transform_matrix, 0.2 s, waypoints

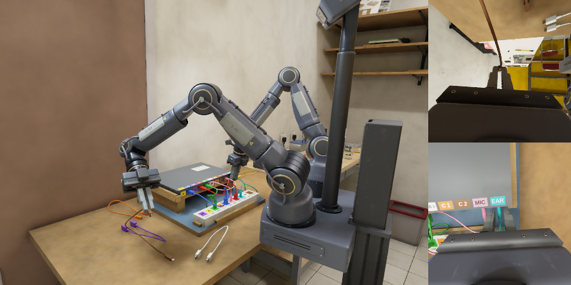R 431 -122 109, 23 -4 -97, -16 -99 1, 19. L 382 474 186, -72 37 -59, -46 -89 0, 8. Base. Camera -185 984 543, 54 -81 -21, -83 -56 2
right matrix: 0.958 -0.163 0.235 0.431 -0.157 -0.987 -0.044 -0.122 0.239 0.005 -0.971 0.109; gripper: 0.019
left matrix: 0.528 -0.458 -0.715 0.382 -0.272 -0.889 0.368 0.474 -0.804 0.000 -0.594 0.186; gripper: 0.008
base: 0.000 0.000 0.000

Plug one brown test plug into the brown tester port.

right matrix: 0.958 -0.163 0.236 0.430 -0.157 -0.987 -0.044 -0.122 0.240 0.006 -0.971 0.123; gripper: 0.024
left matrix: 0.439 -0.672 -0.596 0.392 -0.400 -0.740 0.541 0.473 -0.805 0.001 -0.594 0.249; gripper: 0.000
